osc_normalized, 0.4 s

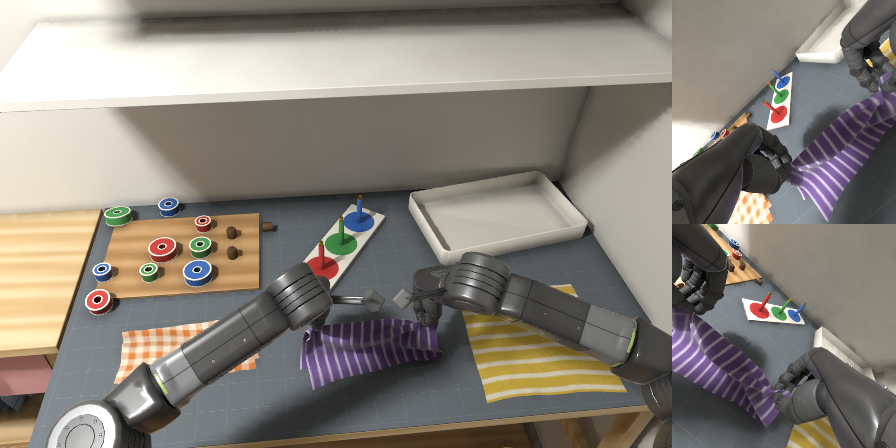R 626 -85 94, 0 0 -100, 99 15 0, 2, tips 16 39 123, 21 53 125, 4 58 124, -12 52 122, -28 90 109. L 625 103 95, -1 0 -100, -99 13 1, 0, tips 16 -48 121, 21 -61 125, 5 -59 124, -12 -58 121, -27 -70 109. Base. Camera 37 132 855, 74 -8 -67, -10 -100 1

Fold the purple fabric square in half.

[0.118, 0.000, -0.139, 0.000, 0.000, 0.000, 1.00, 0.000, 0.000, 0.000, 0.000, 0.000, 0.000, 0.000, 0.000, 0.000, 0.000, 0.000, 0.000, 0.000, 0.000, 0.000, 0.119, 0.000, -0.139, 0.000, 0.000, 0.000, 1.00, 0.000, 0.000, 0.000, 0.000, 0.000, 0.000, 0.000, 0.000, 0.000, 0.000, 0.000, 0.000, 0.000, 0.000, 0.000, 0.000, 0.000, 0.000]
